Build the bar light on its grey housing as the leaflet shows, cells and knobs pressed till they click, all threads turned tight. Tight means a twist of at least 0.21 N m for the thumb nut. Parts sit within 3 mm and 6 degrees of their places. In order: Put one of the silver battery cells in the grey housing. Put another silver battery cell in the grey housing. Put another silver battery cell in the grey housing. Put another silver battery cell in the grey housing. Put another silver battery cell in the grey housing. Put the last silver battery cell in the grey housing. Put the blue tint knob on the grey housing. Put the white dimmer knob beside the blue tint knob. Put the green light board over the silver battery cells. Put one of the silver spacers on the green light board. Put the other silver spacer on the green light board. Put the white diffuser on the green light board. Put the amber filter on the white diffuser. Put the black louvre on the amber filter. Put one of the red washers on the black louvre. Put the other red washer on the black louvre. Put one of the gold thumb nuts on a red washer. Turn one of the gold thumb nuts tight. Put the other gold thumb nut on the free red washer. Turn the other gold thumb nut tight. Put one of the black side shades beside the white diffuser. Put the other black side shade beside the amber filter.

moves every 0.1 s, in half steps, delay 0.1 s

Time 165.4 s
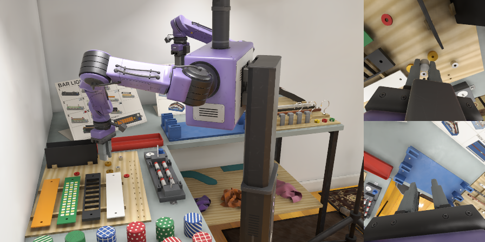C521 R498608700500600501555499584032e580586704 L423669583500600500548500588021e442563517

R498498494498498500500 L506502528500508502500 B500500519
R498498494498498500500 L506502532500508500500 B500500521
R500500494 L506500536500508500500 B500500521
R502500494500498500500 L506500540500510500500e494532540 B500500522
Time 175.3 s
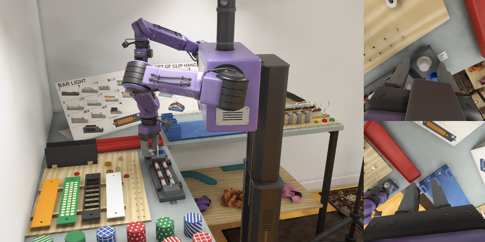C521 R455608673500600500521500598032e527585705 L466674604500600500552500586065e467574533

L498490494
L493472488500502500500
L480458469500508498500
L463454446500514498500e486474435
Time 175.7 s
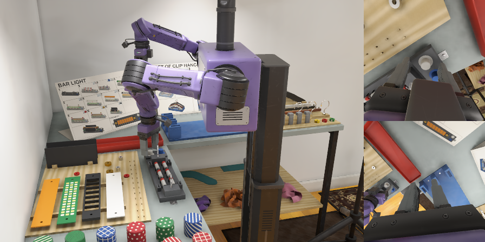C521 R455608673500600500521500598032e527585705 L465671603500600500552500585065e467573532

L448462417500522498500e483480413
L436474396500526498500e484490395
L430488386500528496500e488502387
L428496382500530496500e494510388
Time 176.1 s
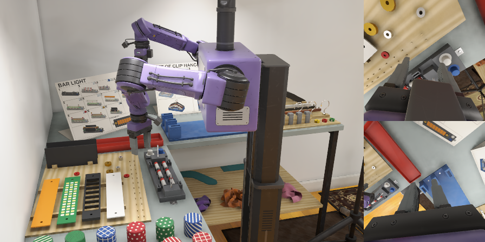C521 R455608673500600500521500598032e527585705 L455665587502600500564499577065e464569515

L426502380500530496500e500516394
L426502382500530496500e508516394
L426504380500530496500e513518401
L428504380502530496500e517518409
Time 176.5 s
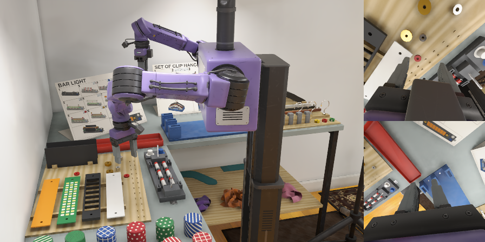C521 R455608673500600500521500598032e527585705 L444665570504600501575497566065e464570501

L426504380502530498500e521518415
L426502382502530498500e522522423
L426502382502530498500
L426502382502530496500
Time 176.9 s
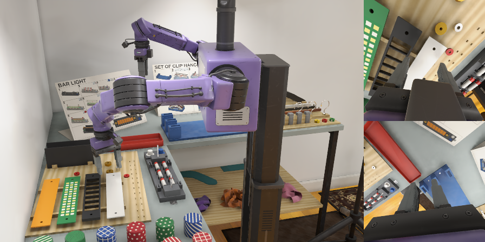C521 R455608673500600500521500598032e527585705 L431666550506600501585494552065e467574486

L426502380502530498500
L426504382502530498500e516526463
L428502382502530498500e516528471
L428502382502530498500e509532480
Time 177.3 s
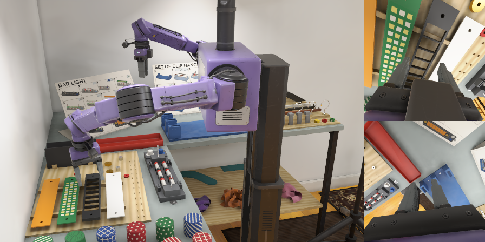C521 R455608673500600500521500598032e527585705 L419666530508600502593492536065e470577477

L436502392502526498500
L445502409502522498500
L463502438502516500500
L480500469
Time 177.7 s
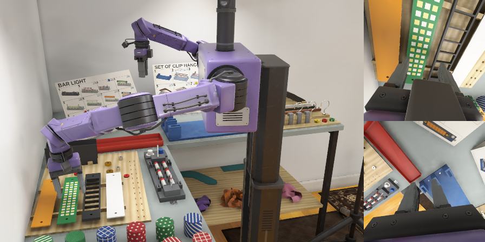C521 R455608673500600500521500598032e526585705 L408667512510599502597489522065e472581474

hold
hold
L502498500498500500500
hold
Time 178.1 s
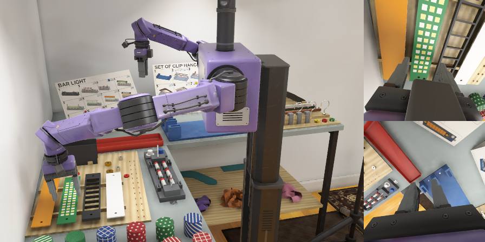C521 R455608673500600500521500598032e526585705 L406667510510599502598490519065e472582474

hold
hold
L502518500
L502536500
L502552498
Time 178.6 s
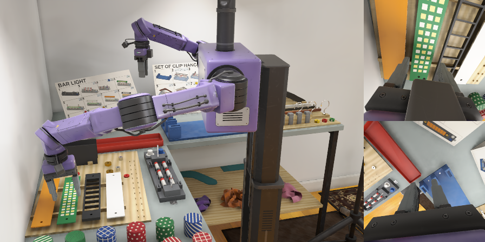C521 R455608673500600500521500598032e526585705 L406668510510599502598490520065e471583475

L500552498
L502544500
L502530500
L504518500
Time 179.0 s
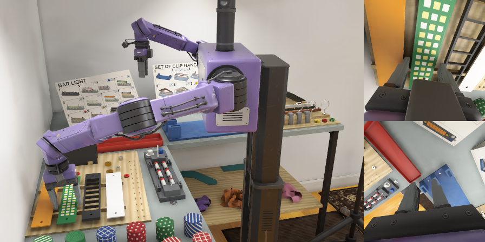C521 R455608673500600501521500598032e526585705 L406676509511599502598489519065e471587477

L502506500
hold
hold
L502500500502500500460
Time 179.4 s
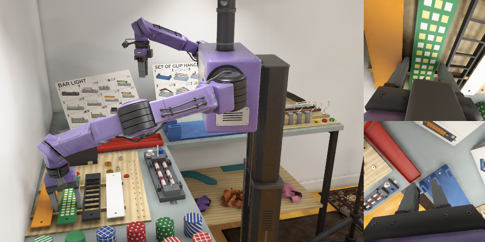C521 R455608673500600501521500598032e526585705 L406678509510599502598490520065e471588478

L502500500502500500460
L502500500500500500490
L502500500500500500490
L502498500500500500490
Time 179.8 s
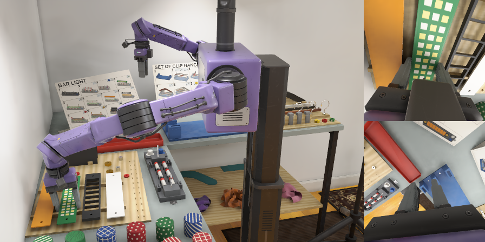C521 R455608673500600500521500598032e526585705 L406678509510599502598489519055e471588478

L502492500e504502496
L504482502e504498492
L514464507
L529452514
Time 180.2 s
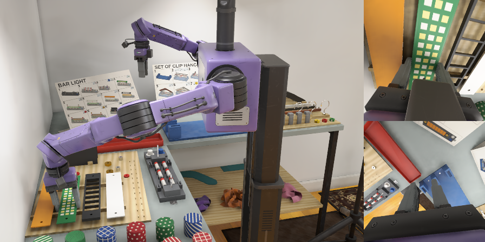C521 R455608673500600501521499598032e527585705 L406677509510599502598489519055e471588477

L557446527
L582450539
L602458548e531464450
L613466552500498498500
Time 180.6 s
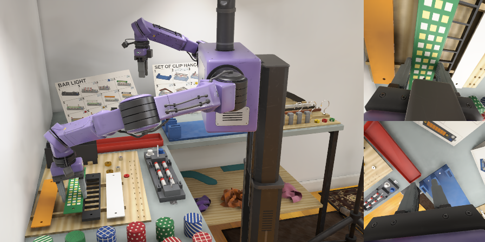C521 R455608673500600500521500598032e527585705 L413669513510600502598490520055e474581471

L617472555
L619474557
L619474557500498498500e521478475
L619474557
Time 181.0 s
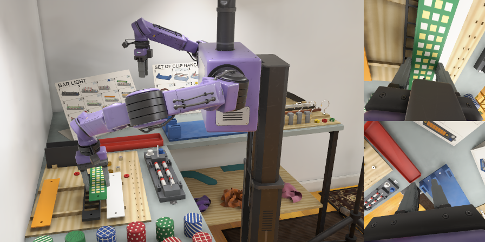C521 R455608673500600500521500598032e526585705 L431664521510600502597490520055e479575464

L619474555
L619474557502498500500
L619474557e504480500
L619474557500498500500e498482506
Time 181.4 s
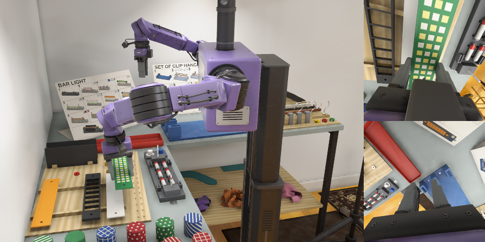C521 R455608673500600500521500598032e527585705 L453659532510600502597490522055e482570461

L619474557500498498500e491482514
L617476555500498498500e485480523
L611484552e478484531
L602496548e474490535
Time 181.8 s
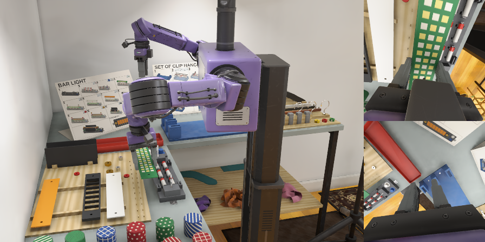C521 R455608673500600501521500598032e526585705 L470655540510600502597490523055e481568463

L578514536e474506533
L555526525
L529524514
L514514505502498500500
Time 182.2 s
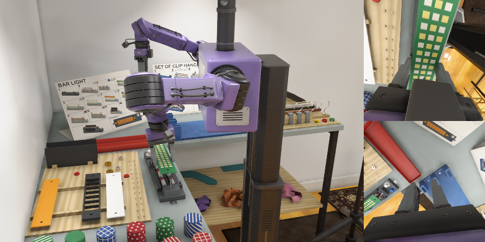C521 R455608673500600500521500598032e526585705 L485657547510599502597490523055e476568470

hold
L502500500
L502500500500500500500
hold
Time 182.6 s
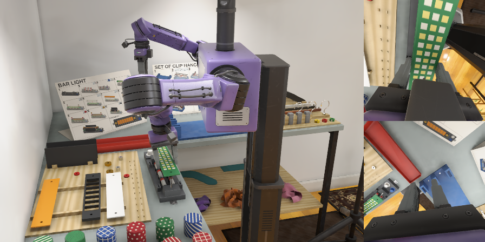C521 R455608673500600501521500598032e526585705 L486658547510599503597489524055e476569470

hold
L500504502498500500500
L500508502
L502512502
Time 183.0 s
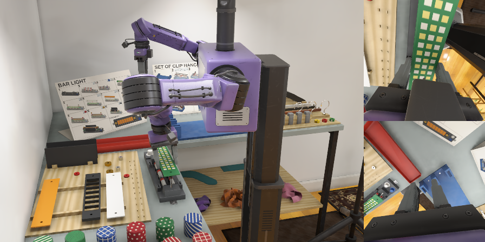C521 R455608673500600500521500598032e526585705 L486658547510599503597489524055e475569470

L502512500
L502514500
L502512500
L502508500
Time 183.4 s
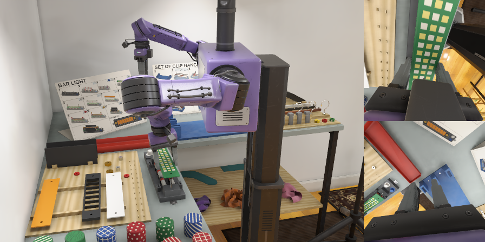C521 R455608673500600501521500598032e526585705 L486661547511599502596489524055e474570471

hold
hold
hold
L502518500
L502538500
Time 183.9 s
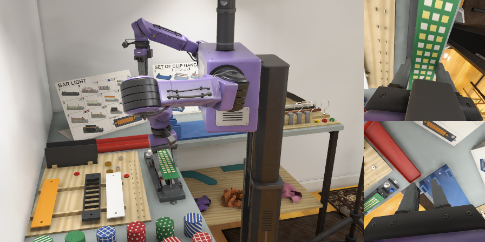C521 R455608673500600500521500598032e526585705 L486661547510599502597489524055e474570471

L502554500e491540510
L502556502
L502544500
L502528500
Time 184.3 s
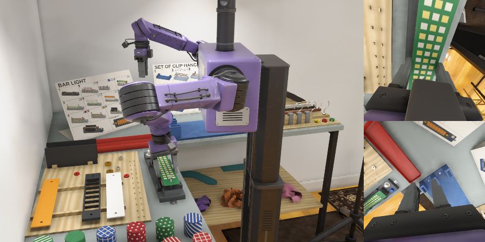C521 R455608673500600500521500598032e526585705 L486670548511599502596489524055e473577473

L502512500
hold
hold
L502502500500500500511
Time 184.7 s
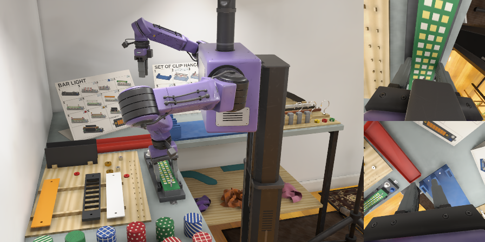C521 R455608673500600500521500598032e526585705 L486672547510599502597489524055e473577473

hold
hold
hold
L500496502
L496484508
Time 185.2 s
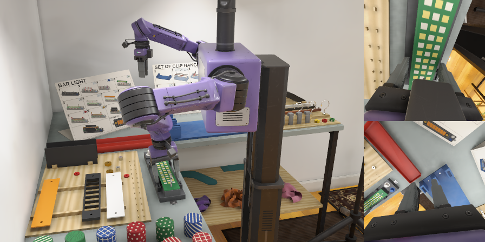C521 R455608673500600500521500598032e526585705 L486673547511599502597489524066e473578473

L485470519500500502500
L464466540500502504500
L442470563e475490553
L425484582498502504500e466500574
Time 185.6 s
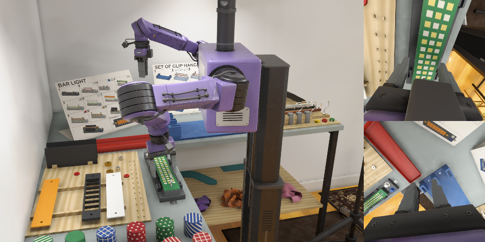C521 R455608673500600501521499598032e526585705 L482668551509600502597491524066e472575475

L417494594498502504500e465512584
L413502597500502506500
L410504599500502506500
L410504599502502506500e479522593
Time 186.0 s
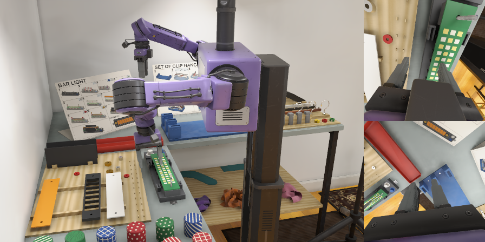C521 R455608673500600501521499598032e527585705 L468667566507600500597493522066e466576488

L408504599500502506500e487526593
L408504599502504508500e491530594
L408504599500504508500e497532600
L410504599500504508500e504534602
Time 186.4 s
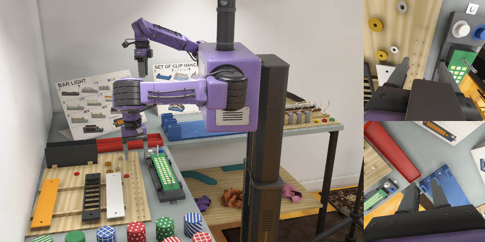C521 R455608673500600501521499598032e527585705 L452668583504600500598496521066e463579505

L413504595500502508500e510536607
L423504584
L438504565
L462502540
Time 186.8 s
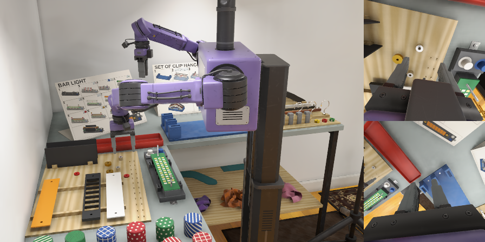C521 R455608673500600500521500598032e527585705 L438669598502600499598498519066e464585522

hold
hold
hold
L500500500
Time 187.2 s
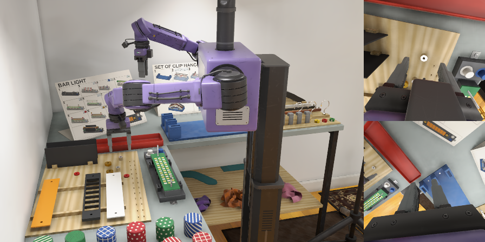C521 R455608673500600500521500598032e527585705 L435669602501600500598499519066e466587529

L500500500500500502500
L500510500500500502464
L502526498
L502542498
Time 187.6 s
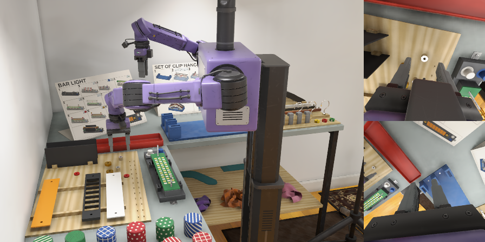C521 R455608673500600500521500598032e527585705 L434670602500600500598500519030e466587529

L502550498
L502548500e510534507
L502538500500502502500
L502524500
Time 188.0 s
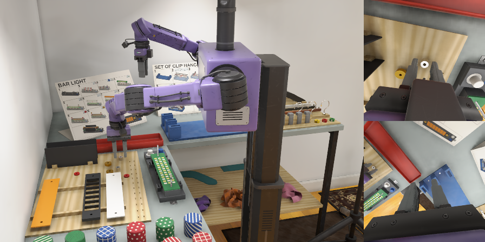C521 R455608673500600500521500598032e527585705 L435677602500600500598500519030e467591530

hold
hold
hold
L502500500500500500470
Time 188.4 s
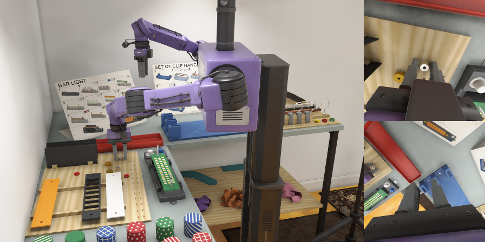C521 R455608673500600500521500598032e527585705 L435680602499600500598501519030e467593531

hold
hold
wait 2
L502492500
L504482498
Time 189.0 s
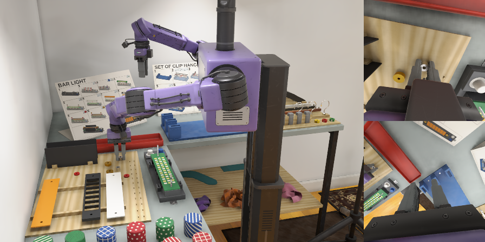C521 R455608673500600500521500598032e527585705 L435680602500600500598501519016e467593531

L514460495
L531442492500498500500
L557430485e483442453
L581428478500496500500e483440447
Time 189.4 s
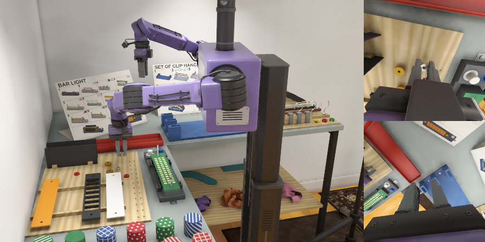C521 R455608673500600500521500598032e527585705 L437673601499600500598501519016e466589528

L602432474
L610436470500496498500
L614440470500496498500e496436460
L614444470498496498500e500442466
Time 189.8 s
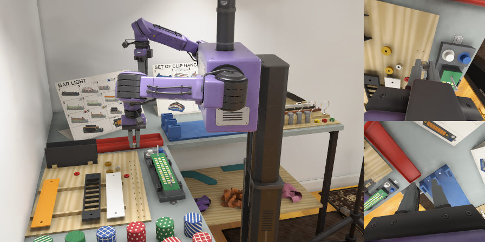C521 R455608673500600500521500598032e527585705 L455660596499600501598501521016e463575518

L610454472498496498500e503448478
L598468473498496498500e503462482
L575492480
L551512487
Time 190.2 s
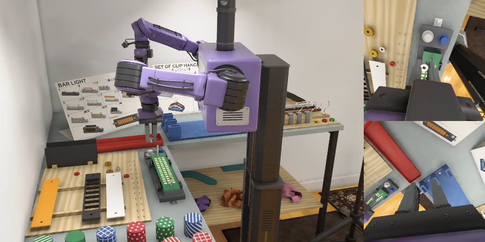C521 R455608673500600500521500598032e526585705 L471654592499600500597501523016e464568514

L528518494
hold
hold
hold
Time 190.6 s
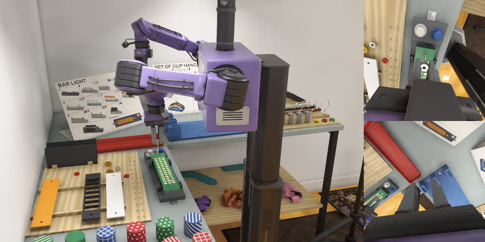C521 R455608673500600500521500598032e526585705 L475656591500600500597500524016e464568515

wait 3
L502506498
L504510498500500502500
L504514498
L504514500
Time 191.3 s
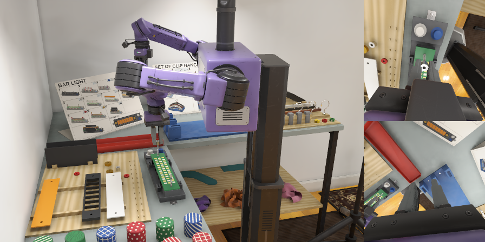C521 R455608673500600500521500598032e527585705 L475657591500600500597500524016e464569515

L502514500
L502514500
L502514500
L502514500
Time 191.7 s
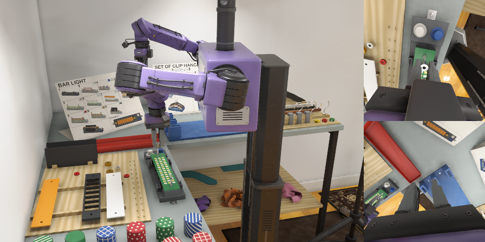C521 R455608673500600500521500598032e527585705 L475660591499600500597501524016e463570516

L502514500
L502514500
L502514500
L502514500
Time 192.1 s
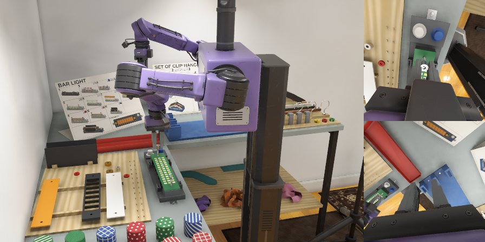C521 R455608673500600500521500598032e527585705 L475662591499600500597501524016e463571516

L502514500e498518498
L502514500e498518498
L502514500
L500514500
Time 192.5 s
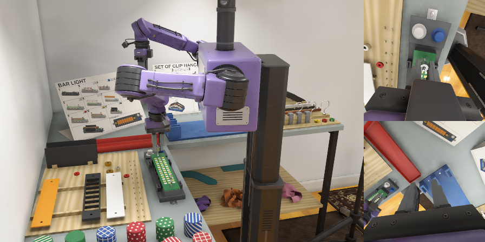C521 R455608673500600500521500598032e527585705 L475664591499600500597501524016e463573516

L502514500
L502514500
L502514500
L502514500
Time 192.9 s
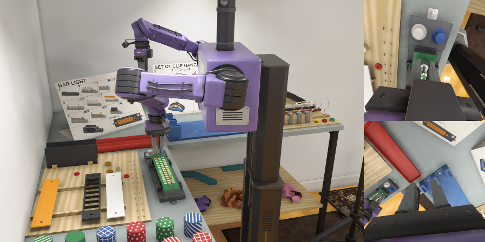C521 R455608673500600500521500598032e527585705 L475667591499600500597501524016e463575517

L502514498
L502514498
L502510500
hold
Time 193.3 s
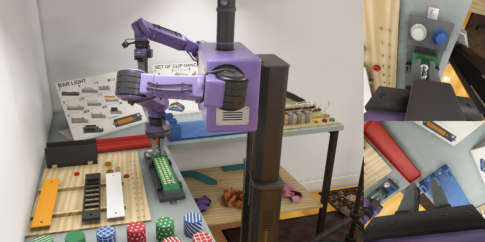C521 R455608673500600500521500598032e527585705 L475669591499600500597501524016e463576517

hold
hold
hold
R502500500500500500497 L502500500500500500512
hold
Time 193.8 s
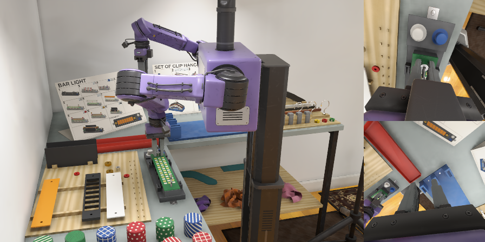C521 R455608673500600500521500598032e527585705 L475670591499600500597501524016e463576518

hold
hold
R502502496 L502498500
R499512480500498500500 L502486500
R494526460500494500500 L500468498
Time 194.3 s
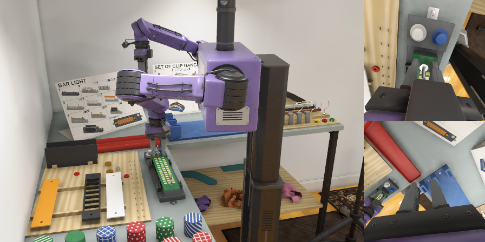C521 R455608673500600500521500598029e526585705 L475670591499600500597501524028e463576518

R488544431500492500500 L499440488e501462478
R483556409500488500500 L500418472e502450458
R480566393500488502500 L497406444e506440428
R480570387500486502500 L496406420e511440402
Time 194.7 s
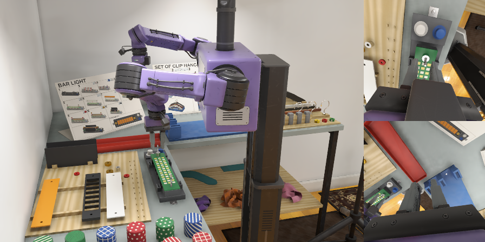C521 R453615662501600501516499599029e523581705 L475659589499600500597501524028e463571514

R480572385498486502500 L496416398e520442385
R480572385498486502500 L494426386e531450374
R478572385498486502500 L495438380e541460368
R478574385498486502500 L495446376e552474363
